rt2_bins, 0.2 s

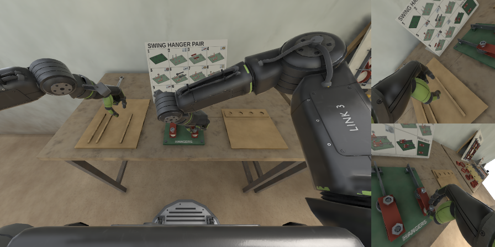R 414 -36 52, 1 -3 -100, 60 -80 4, 16, tips 17 32 124, 24 62 124, 6 64 125, -10 42 58, -22 41 52. L 466 267 113, 0 0 -100, -97 26 0, 22, tips 15 -21 124, 15 -72 125, 7 -44 74, -10 -40 66, -21 -39 59. Base. Head 0 50. Camera 99 2 463, 64 0 -77, 0 -100 0

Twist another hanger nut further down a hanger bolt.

0 128 128 128 128 128 128 206 127 126 128 128 129 128 128 128 128 128 128 130 128 127 130 128 128 128 128 128 128 199 128 128 128 128 128 128 128 128 128 128 128 128 128 128 128 128 128 128 128 128
